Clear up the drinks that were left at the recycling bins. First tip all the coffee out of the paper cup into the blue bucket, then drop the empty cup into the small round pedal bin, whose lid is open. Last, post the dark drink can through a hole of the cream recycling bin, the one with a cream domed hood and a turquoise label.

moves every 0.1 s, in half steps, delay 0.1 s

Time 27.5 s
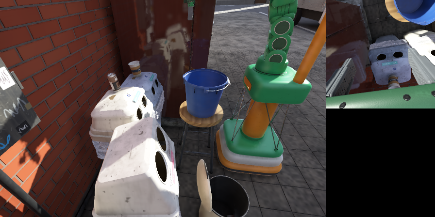C537 R544541552501600500484500401094e603452525

hold
R494504499501500503500
R484516500501500507500
R468532501502502513500
R452548501505502521500
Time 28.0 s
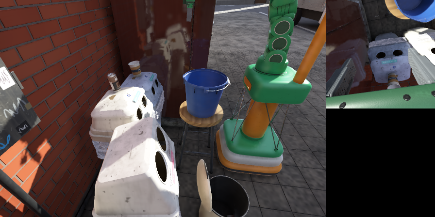C537 R540545552495600501484500401094e602454525

R442560503506502526500
R433566502507504529500
R429570500508504532500
R428570502507504533500
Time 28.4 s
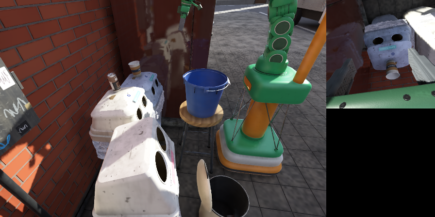C537 R526560552476597506481501402094e597461525

R427568504507504533500
R428570502509504534500
R429570500509502534500
R428572502509502534500
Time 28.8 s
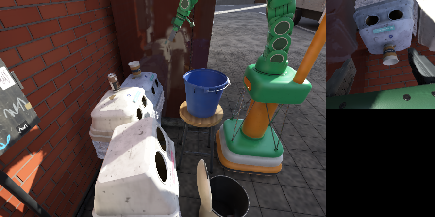C537 R510576552454588512479502402094e590472527

R428568502507504533500
R431566501507504533500
R431570501509504534500
R429570500509504534500
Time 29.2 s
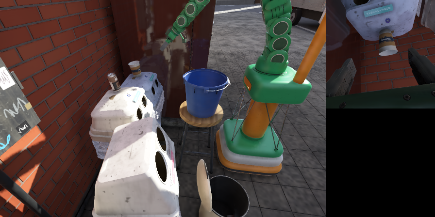C537 R495591553435574518476501403094e579488531

R430566503507504533500
R433568502507502529500
R434566505506502526500
R433570507505502521500
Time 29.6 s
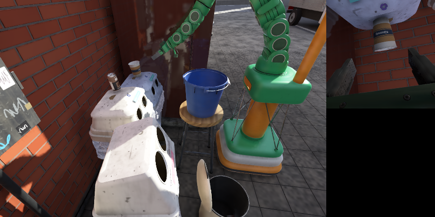C537 R481604553422559522473501404094e570503535

R434564512503502515500
R439556512503502511500
R453546511
R465532506
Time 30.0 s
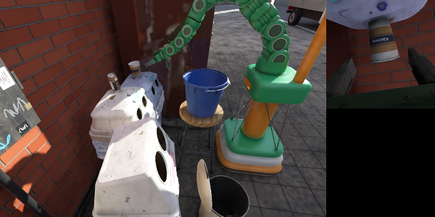C537 R467617556418551524472500404094e557522537

R478516506
hold
R500502500
hold
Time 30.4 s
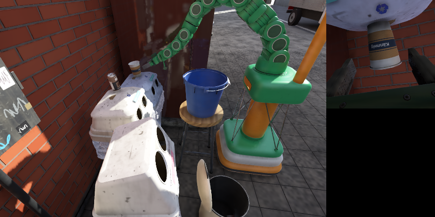C537 R463621557417550525472500404094e553527537

hold
R490504501
R478510504
R459518509501498498500
R440524515504498497500
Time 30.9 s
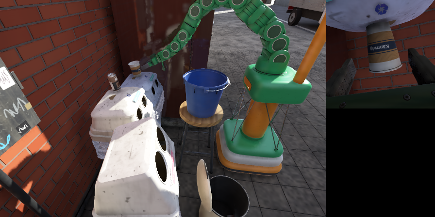C537 R458623558417551524472501404094e549531537

R436530518
R441532516
R453526516
R463522510
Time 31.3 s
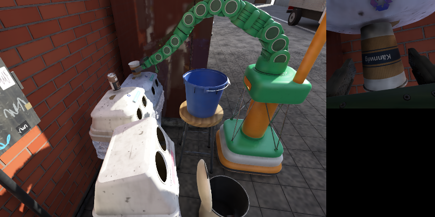C537 R446629562418551525473502404094e543539536

R471518507
R473514508
R481510506
R495506502
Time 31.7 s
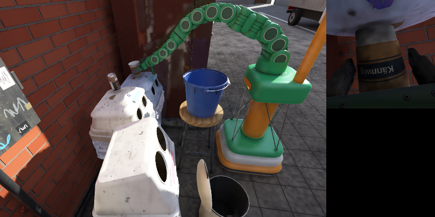C537 R439633564418551525473502404094e537547535

hold
R502500501500500500497
hold
R500500500500500500497
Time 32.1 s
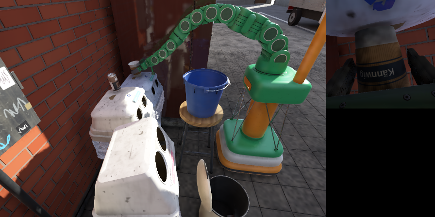C537 R439633564418551525473502404091e537547535

hold
R500500500500500500497
hold
R500500500500500500497
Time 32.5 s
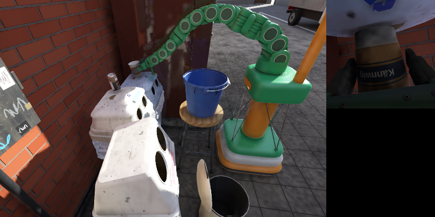C537 R439633564418551525473502404085e537547535

hold
R501500498500500500497
hold
R500498500500500500497
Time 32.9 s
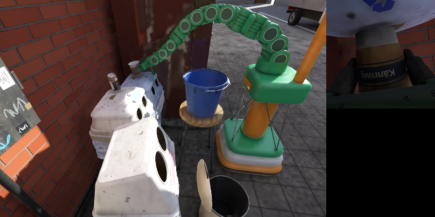C537 R439634563418551525473502404079e537547535

hold
R500496500
R502486501500500500497
R503470499
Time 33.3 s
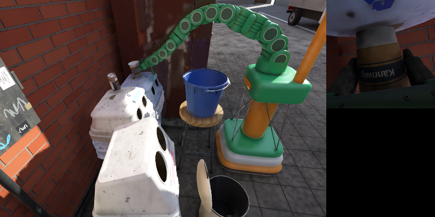C537 R439632564418551525473502404076e538546535

R510452499502500505500
R518442496501500510497
R524438493501500514500
R528438490503500520500
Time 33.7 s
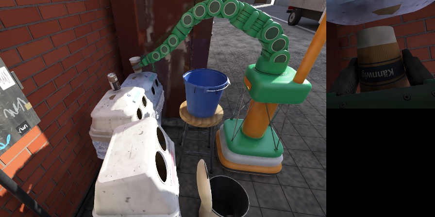C537 R443620563414545525472501404074e543537536

R525458491501500514500
R516468495501498510497
R508484498502498505496
R502494501501500503508
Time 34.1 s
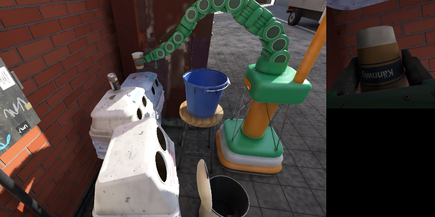C537 R448614561411538525473500404072e547533537

R499498502499500502508
hold
hold
hold
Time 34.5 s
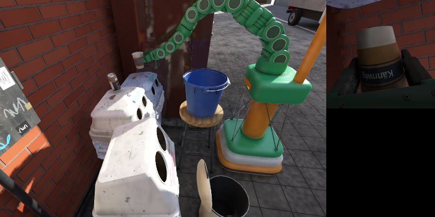C537 R447614561411537525473499404071e547533537

R512496491500504500500
R528490478500510500500
R545484463500514500500
R560482453500518500500
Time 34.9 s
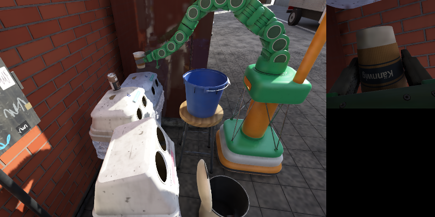C537 R452612558412537529468499405071e548531535

R569474444500524500500
R578476440499526497500
R580476441501526498500e528460422
R581474439500526500500
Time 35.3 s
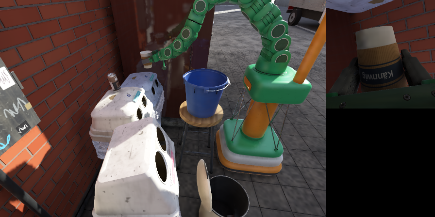C537 R468607546418537544453500412071e553522519

R581476439500526500500
R583476438500526500500
R585478439498526499500
R587482440499526497500
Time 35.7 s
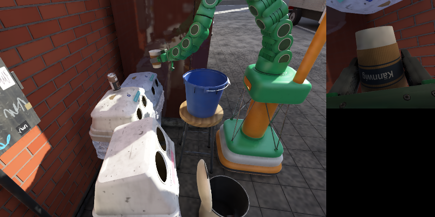C537 R488600531429537560436500423071e562512500

R588484443501524498500
R588486443500524500500
R591490445500522500500
R595494447500522500500
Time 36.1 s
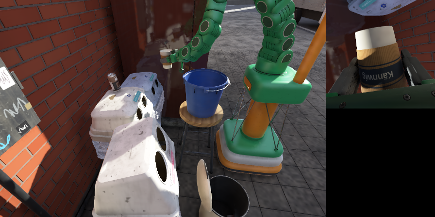C537 R505597520439538569425500434071e568509492

R594496448500520500500
R594498448501518498500e524502456
R596500448501518498500e521492423
R597502450500518500500e523484399
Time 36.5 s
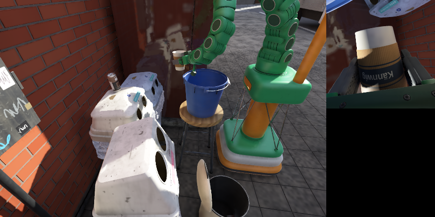C537 R526596509449538577417501444071e574509484

R596502452499518502500e526486405
R595500454498518504500e530492411
R581500460496520512500e525496425
R563500468493520521500e522500430
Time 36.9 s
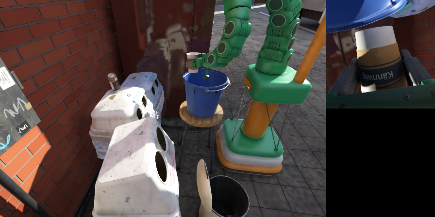C537 R548596498458537583410495457071e582505460

R535502482491518529500e511504454
R513500493489516533500e502508479
R503500499489514533500
R500500500489512533500
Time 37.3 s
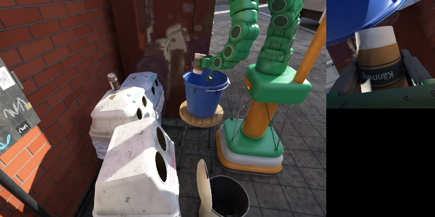C537 R553596495460534585409474468071e583506454

R500500500492512532500e506504467
R501500498491512534500e509504455
R500498500489512533500e504504475
R500496500489512533500
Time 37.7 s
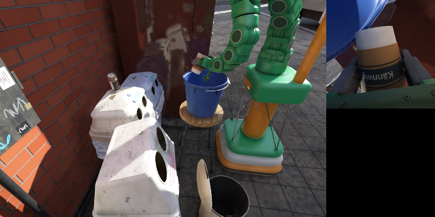C537 R553596495460530587418447481071e584508448

R500498500491510534500
R500498500493510535500
R500498500494510536500
R500498500494508536500
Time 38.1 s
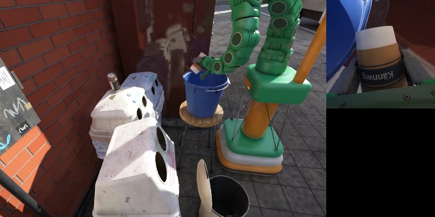C537 R553595495459525588434425490071e583511445

R500500500495506534500e507520454
R501500498497508535500e511522442
R501498498496508537500e504524459
R500496500495506534500
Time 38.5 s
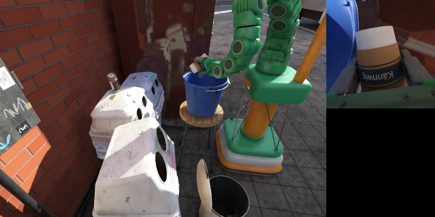C537 R553595495459516590456410496071e584516436

R499496502496504532500
R500498500496504532500
R500500500496502532500
R500500500497502530500
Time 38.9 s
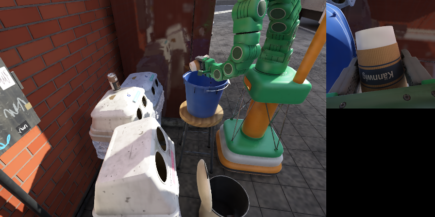C537 R553595496458509590480402500071e583521433

R500498500496502529500e507522465
R501498498496502529500e517522452
R501498498495502531500e510520465
R504498502492502532500e502514483
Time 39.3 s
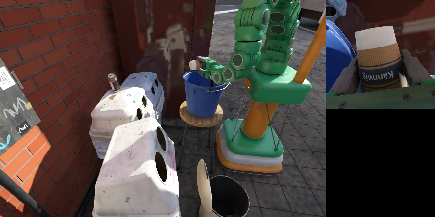C537 R553595495458502591504400504071e585526425

R505500503490502531500e502508492
R505500503487502532500e504504493
R505500503485500533500
R505500503485500533500
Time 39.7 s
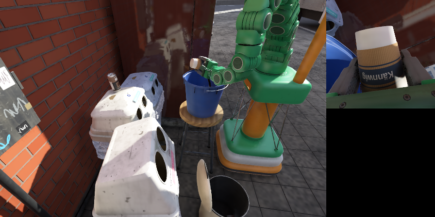C537 R554595496458500591526404512071e586527424

R505500503486500531500
R505500503487500529500
R504500502490500522500
R502500501493500512500
